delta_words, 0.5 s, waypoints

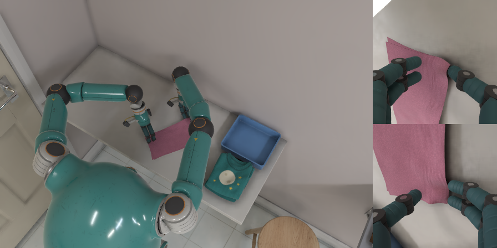R 21 1454 900, 16 94 -29, -44 33 83, 35, tips 0 -26 146, 12 26 147, -12 25 147. L -159 1453 804, 18 94 -30, -46 35 82, 35, tips 0 26 145, 12 -26 146, -12 -26 146. Base. Camera 2280, 0 86 51, 100 -1 0

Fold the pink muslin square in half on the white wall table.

R left 6 up 10 away 12 tipaway 7 tipleft 4 close 1t500500500i500500500m500500500 L left 6 up 9 away 11 tipaway 7 tipleft 4 close 1t500500500i500501500m500501500
